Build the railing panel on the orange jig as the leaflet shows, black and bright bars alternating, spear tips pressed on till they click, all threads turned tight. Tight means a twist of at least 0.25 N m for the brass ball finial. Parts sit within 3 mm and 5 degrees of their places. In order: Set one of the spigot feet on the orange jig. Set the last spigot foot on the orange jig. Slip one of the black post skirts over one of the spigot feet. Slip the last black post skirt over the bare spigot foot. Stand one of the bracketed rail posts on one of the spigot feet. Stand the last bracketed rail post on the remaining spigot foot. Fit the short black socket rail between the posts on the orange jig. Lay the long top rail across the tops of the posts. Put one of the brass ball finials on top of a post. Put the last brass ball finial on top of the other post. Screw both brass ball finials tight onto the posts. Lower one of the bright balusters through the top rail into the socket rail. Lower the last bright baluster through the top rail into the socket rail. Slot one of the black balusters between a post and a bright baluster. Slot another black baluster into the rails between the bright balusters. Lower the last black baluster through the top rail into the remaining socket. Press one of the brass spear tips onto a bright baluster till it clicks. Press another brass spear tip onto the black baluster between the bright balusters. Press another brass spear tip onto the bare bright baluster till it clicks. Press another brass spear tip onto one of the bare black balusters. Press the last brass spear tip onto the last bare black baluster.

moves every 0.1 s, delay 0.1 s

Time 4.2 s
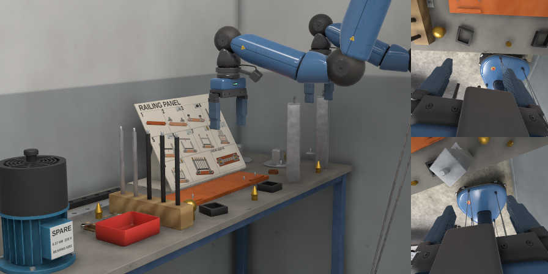C509 R590550731500600500571500570094e661517704 L516559662500600500571500570094e587517629

hold
R500497500 L500497500
R500491500e500492500 L500491500e500492500
R500487500e501486500 L500487500e500486500
R500489500e501487500 L500488500e501486500
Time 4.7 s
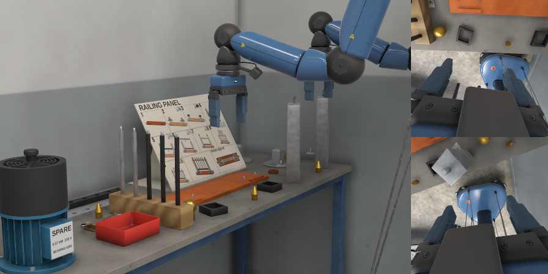C509 R590546731500600500571500570094e661513704 L516556662500600500571500570094e587514629

R501495499
hold
hold
hold
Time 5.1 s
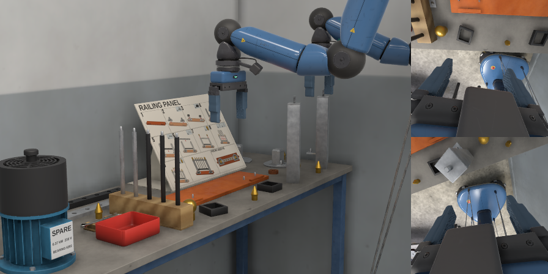C509 R590545731500600500571500570094e661512704 L516555662500600500571500570094e587512629

R509501509502500502466 L515502497
R519503518505500505500 L531505493
R528504525507500507500 L543507491
R533504529508500508500 L550507490
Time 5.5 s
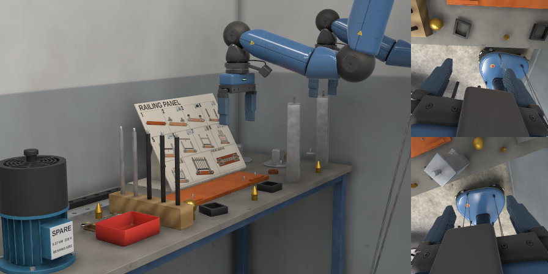C509 R597546738494600506571500570094e670514702 L527557659500600500571500570094e597515625

R534504530508500508500 L552508489
R533504531509500508500 L551509489
R532505531509500508500 L549510489
R531505529509500508500 L549510490
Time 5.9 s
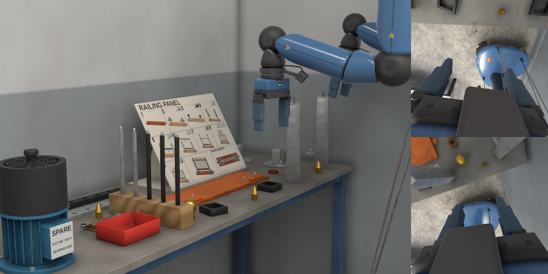C509 R613548751481596519571500570060e686516696 L550561654500600500571500570094e618516614

R526504524507500507500 L550510490
R519502517505500505500 L550509489
R510501509 L550509489
L548509490
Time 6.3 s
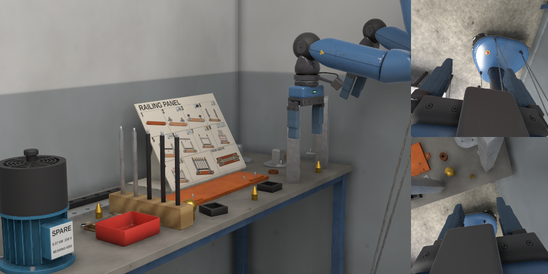C509 R622549759474593526571500571060e692516690 L572565649500600500571500570094e635511599

R499500500501501500500 L540508491
R499500500 L530506493
L517504497
hold
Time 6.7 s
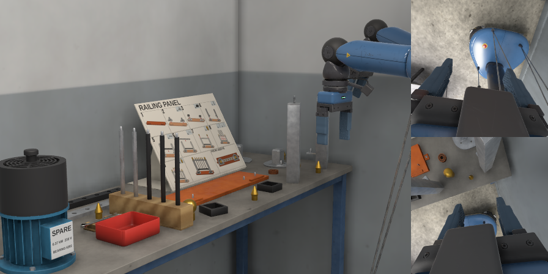C509 R621550759474593527571500570060e693516690 L586568646500600500571500570094e640506587

hold
hold
hold
hold
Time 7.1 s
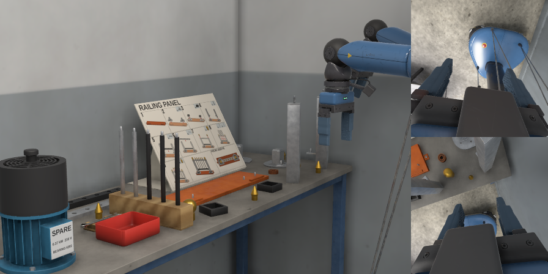C509 R621550759474593527571500570060e693516690 L586568646500600500571500570094e640506587

L500499499 B503502501
B508505502
B514509504
B519513506
B524516508
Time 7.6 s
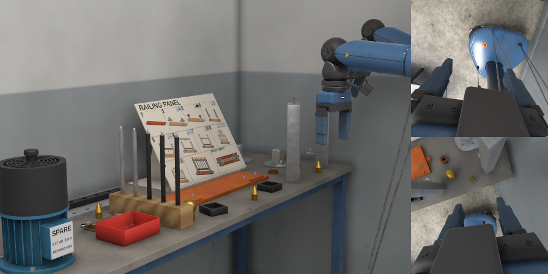C509 R616549759473592527571500571060e686516691 L582567646500600500570500571094e634506588

B528519509
B532522510
B535524511
B538525512
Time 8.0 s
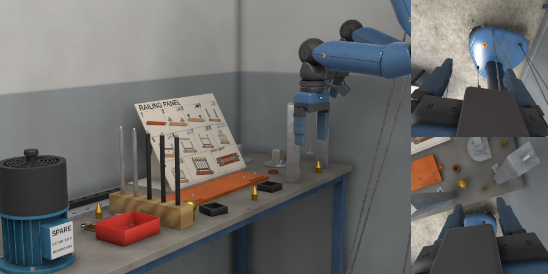C509 R596550761473593526569500573060e667516695 L565567647500600500568500573094e619506590

B539527512
B541528512
B541528513
B541527513
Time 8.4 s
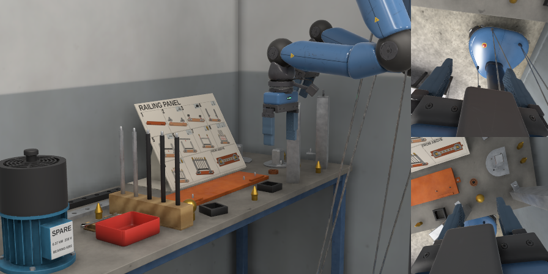C509 R571550763472593525566500575060e644516699 L544567647500600500565500576094e600506593

B539527512
B537525512
B535524511
B532521510
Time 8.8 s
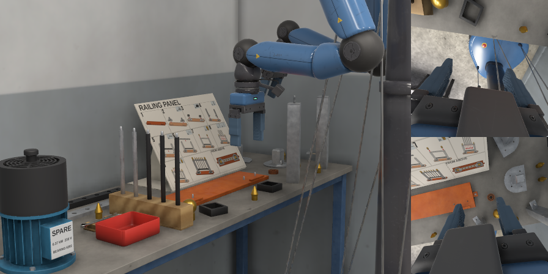C509 R545550763471593524563500578060e622516702 L523568646500600500562500578094e582506594

B528519509
B523516508
R502499500 B519513506
B514509504
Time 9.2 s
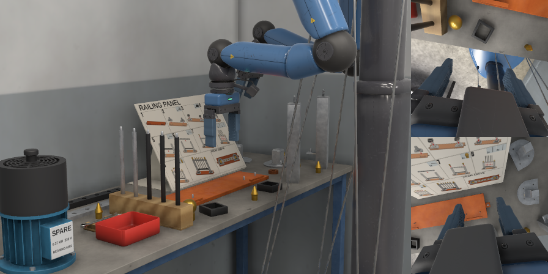C509 R528550762471593523561500579060e607516704 L508568645500600500560500580094e570506595

B508505502
hold
hold
hold
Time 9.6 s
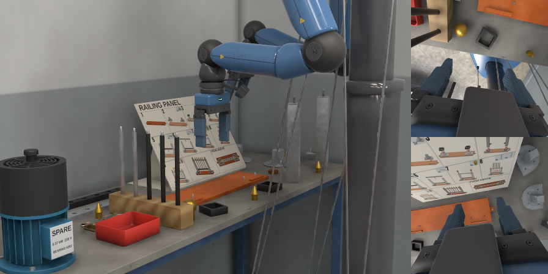C509 R524550762470593523560500580060e605516704 L505568645500600500560500580094e568506595

hold
hold
hold
hold
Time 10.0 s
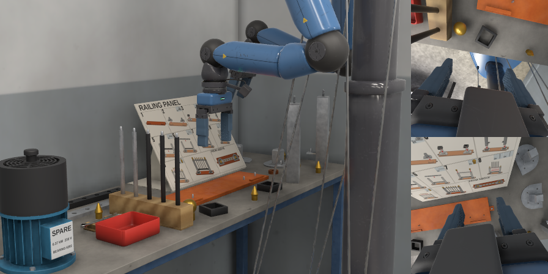C509 R525550762470593523560500580060e605516704 L506567645500600500560500580094e568506595

hold
hold
R502501501
R506509509
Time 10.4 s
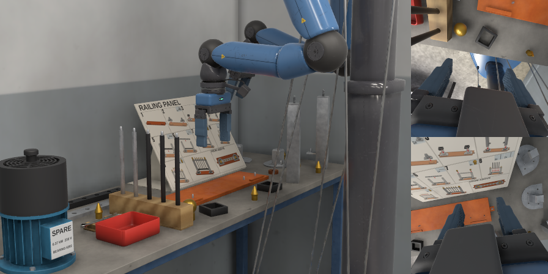C509 R524550762470593523560500580060e605516704 L506567645500600500560500580094e568506595

R511518517499499499500
R520525523498499498500
R528529527498500498500
R532530528499500498500
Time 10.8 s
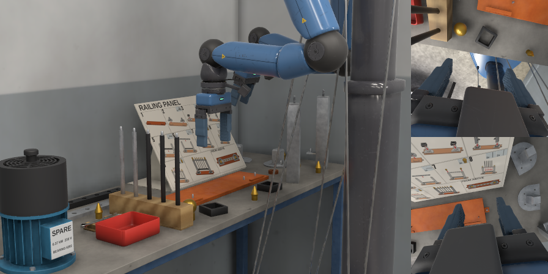C509 R530557769471593521560500580060e604516703 L506568645500600500560500580094e568506595

R533530527499500498500
R532530527499500498500
R531530528499501498500
R532531528499501497500
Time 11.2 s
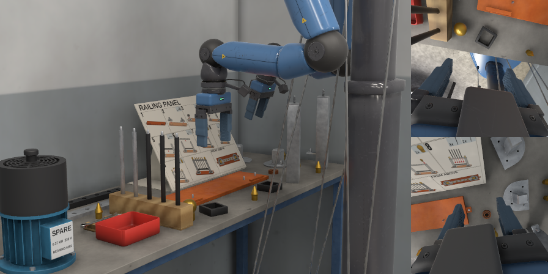C509 R546572782474595518560501580060e602516704 L506567645500600500560500580094e568506595

R532531527499500497500
R532530528499500497500
R531529527
R526524522499500498500
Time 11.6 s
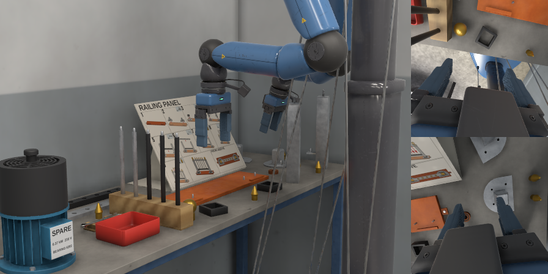C509 R560586795477596516560501580060e598516711 L506568645500600500560500580094e568506595

R520518517
R510509510
hold
hold
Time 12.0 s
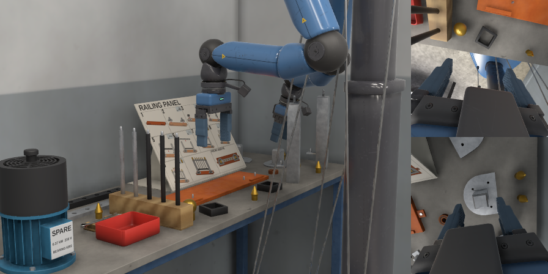C509 R567593801478596515560501580060e597516716 L506567645500600500560500580094e568506595

R500500499500500499500
hold
R500501500
R501510499500501500500
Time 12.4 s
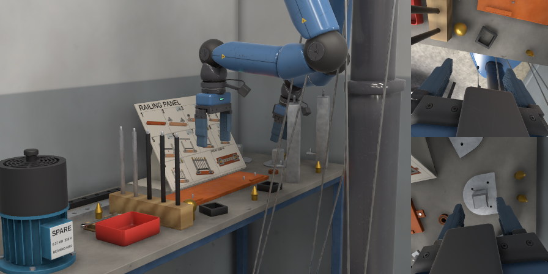C509 R567593800479597515560500580060e597516716 L506568645500600500560500580094e568506595

R501520499500502500500
R500526500
R498528502
R497525503
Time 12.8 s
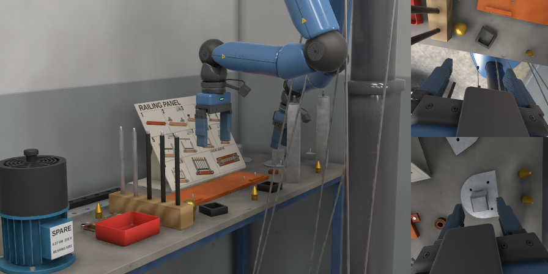C509 R568602800479597515561500579060e596516720 L506567645500600500560500580094e568506595

R497521502500500500460
R498516501500500500460
R499511500500500500460
R499505500
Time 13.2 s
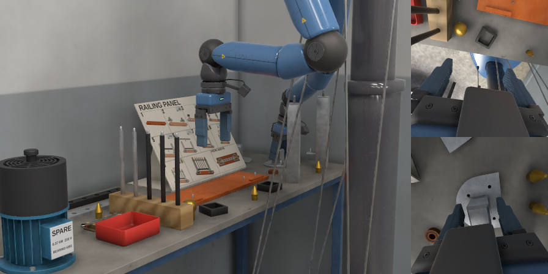C509 R566611801479597515561501579060e595515725 L506567645500600500560500580094e568506595

hold
R500500500500500500460
R500500500500500500463
hold
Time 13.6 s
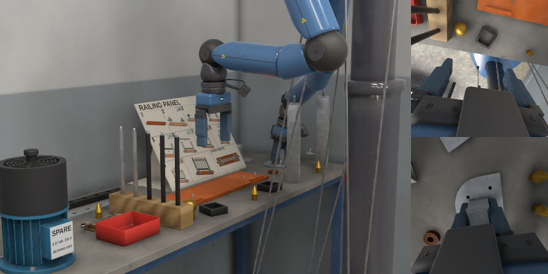C509 R566612801479597515561500579037e595515725 L506568645500600500560500580094e568506595

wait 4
R500485501
R500471500500501500500
R496463496501504500500
R492461489501509500500
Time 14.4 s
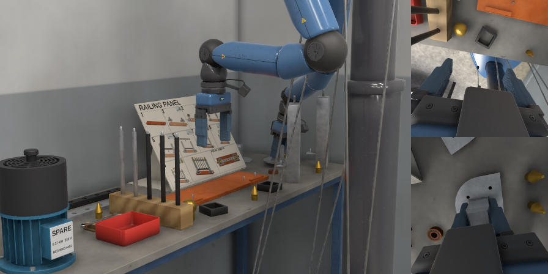C509 R566604801480597515562500578037e596516719 L506567645500600500560500580094e568506595

R484465477501519500500
R476473465500528500500
R473481460500531501500
R473485461500532501500
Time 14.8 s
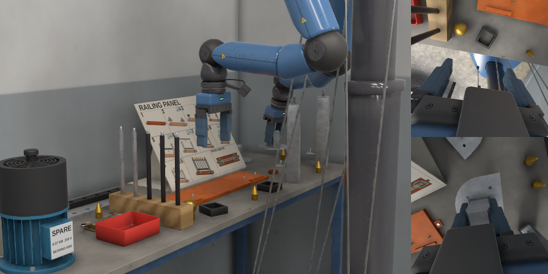C509 R558591789487597522584499554037e601516705 L506567645500600500560500580094e568506595

R474491460500532501500
R475497459500533501500
R476504457500533501500
R476510456500533501500
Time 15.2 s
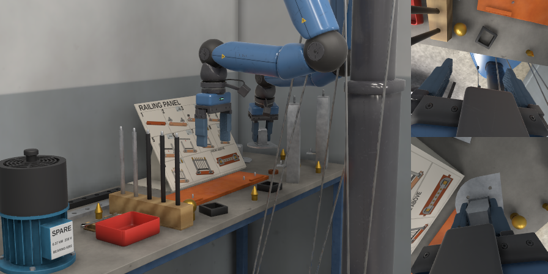C509 R546589771499597526600500507037e605516703 L506567645500600500560500580094e568506595

R477516455499534501500
R477520456499534501500
R480521460499531500500
R484518467499525500500
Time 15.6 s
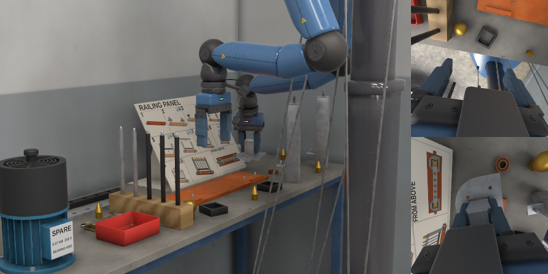C509 R536597752511597524590500457037e598516708 L506567645500600500560500580094e568506595

R490512478500516500500
R496504491500507500500
hold
R500498500
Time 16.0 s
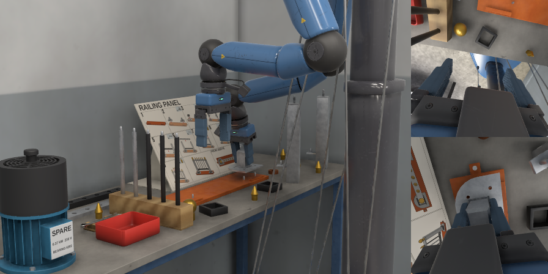C509 R532602745516596521580500440037e594516709 L505568645500600500560500580094e568506595

hold
R500501499
R500507499
R500510499
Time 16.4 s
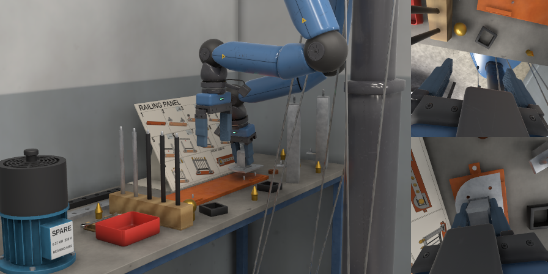C509 R532603745516597521580500440037e593516710 L506568645500600500560500580094e568506595

R500510500
R500509500
R500508500
R500505499
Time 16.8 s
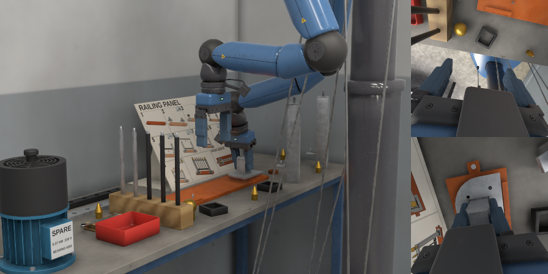C509 R532608745516597521580500440037e591516710 L506568645500600500560500580094e568506595

hold
hold
hold
R500501500500500500512
hold
